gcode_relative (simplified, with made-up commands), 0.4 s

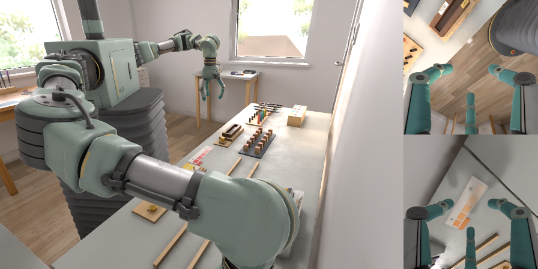R 499 -607 46, -2 1 -100, -96 29 2, 73, tips 0 -44 146, 38 23 147, -39 22 146. L 406 280 170, 0 0 -100, -62 -78 -1, 75, tips 0 46 146, 39 -23 146, -39 -23 146. Base. Camera 471 -782 460, -10 90 -43, 100 10 -3

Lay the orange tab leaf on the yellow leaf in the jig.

T1 G91 G1 X0.0 Y0.0 Z0.0 A0.1 B-0.2 C-0.1 S72.5
T2 G91 G1 X0.0 Y0.0 Z0.0 A0.0 B0.0 C0.0 S74.6
